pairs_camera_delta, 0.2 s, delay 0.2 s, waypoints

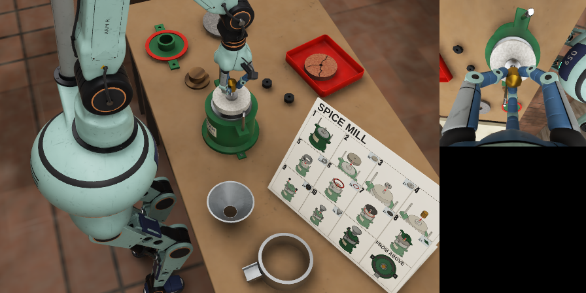R 32 -165 1429, -1 58 81, -100 2 -2, 20, tips 0 -18 146, 16 9 147, -16 9 146. Base. Camera 1275, 0 -58 -82

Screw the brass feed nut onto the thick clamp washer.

position x=+1 y=+4 z=+4 grip=-14 thumb thumb_x=+0 thumb_y=+17 thumb_z=-9 index index_x=-24 index_y=-14 index_z=-15 middle middle_x=+23 middle_y=-9 middle_z=-13 | base forward=-1 left=+0 turn_left=+0.0
